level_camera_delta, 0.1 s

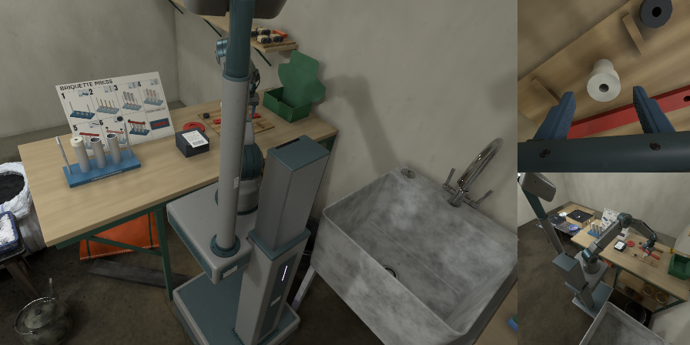R 18 770 1352, -2 99 12, -99 0 -17, 62. Base. Camera 866, 7 65 76, 99 -11 0

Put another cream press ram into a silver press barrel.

R499517500 B500500500
